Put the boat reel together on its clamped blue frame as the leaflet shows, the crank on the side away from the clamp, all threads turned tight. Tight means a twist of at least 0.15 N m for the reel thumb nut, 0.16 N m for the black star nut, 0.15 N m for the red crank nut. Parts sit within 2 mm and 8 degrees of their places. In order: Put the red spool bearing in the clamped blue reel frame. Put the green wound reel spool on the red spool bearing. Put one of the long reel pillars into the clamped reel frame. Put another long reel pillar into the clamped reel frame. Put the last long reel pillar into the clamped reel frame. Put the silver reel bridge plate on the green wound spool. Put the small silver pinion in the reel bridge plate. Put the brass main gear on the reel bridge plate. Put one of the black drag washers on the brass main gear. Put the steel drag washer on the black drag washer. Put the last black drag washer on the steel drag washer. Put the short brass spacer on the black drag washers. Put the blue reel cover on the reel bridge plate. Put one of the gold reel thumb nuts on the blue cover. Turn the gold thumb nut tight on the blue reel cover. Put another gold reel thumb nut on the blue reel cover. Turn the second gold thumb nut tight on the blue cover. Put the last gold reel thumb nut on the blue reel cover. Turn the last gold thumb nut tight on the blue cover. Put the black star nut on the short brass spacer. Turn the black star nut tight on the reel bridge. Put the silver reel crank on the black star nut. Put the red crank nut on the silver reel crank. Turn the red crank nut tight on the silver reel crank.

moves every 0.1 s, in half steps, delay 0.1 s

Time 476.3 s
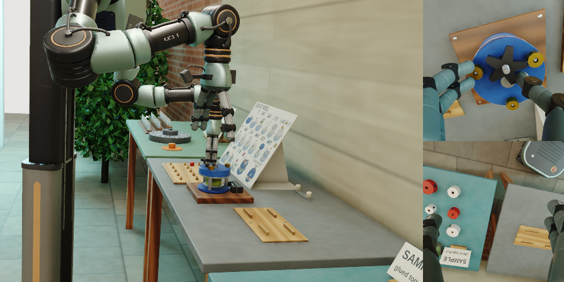C510 R504542527503600500453501588126t500425646i512574647m488574647e432506498 L506594689500600500501500600050t500536646i512469647m488469647e426538695

L512500467500462500500t500497499
L502500467500464500500t500496499
L491500471500462500500t500494500
L478500479500462500500t500494500
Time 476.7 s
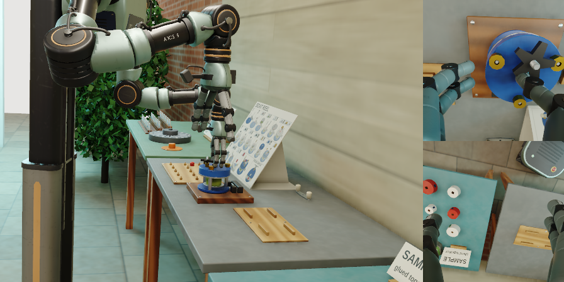C510 R504542527503600500453501588126t500425646i512574647m488574647e432506497 L509594683500600500474500597050t500536645i512469647m488469647e429539687

L470500489500462500500t500495500
L467500501500462500500
L470500514500462500500
L476500528500460500500t500501500
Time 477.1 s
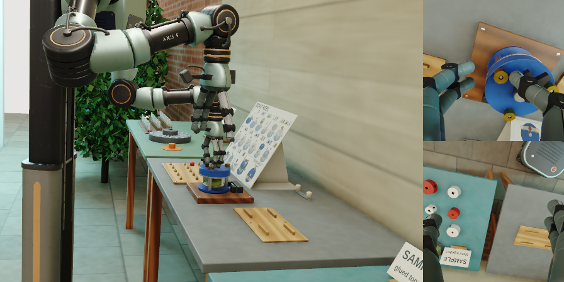C510 R503542527503600500453501588126t500425646i512574647m488574647e432506497 L504594681500600500449500586042t500528645i512469647m488469647e425539683

L482500535498462501500t500503500
L490500542498462501500t500504501
L501500546500462500500t500505501
L514500545502462499500t500505501
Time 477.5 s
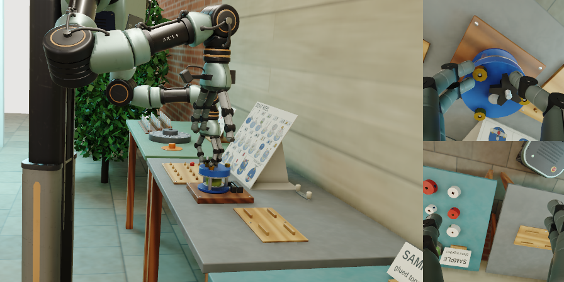C510 R504542527503600500453501588126t500425646i512574647m488574647e432506498 L501594687499600500427500569043t500529645i512469647m488469647e422539691

L523500543500464500500t500505500
L531498537499464498500t500504500
L537498526499464498500
L537498514500462500500
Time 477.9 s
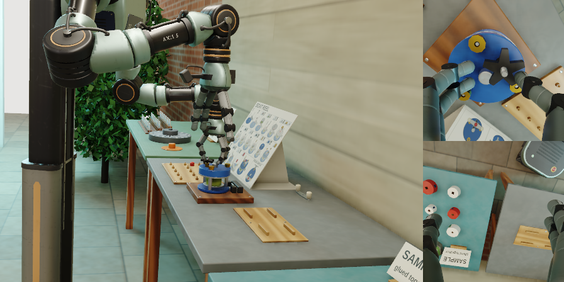C510 R504542527503600500453501588126t500425646i512574647m488574647e432506498 L507594695500600500412500547049t500535646i512469647m488469647e426537700

L537498504500462500500t500498500
L531498493502464499500t500496500
L524498485502462499500t500495500
L514500476499462498500t500494500
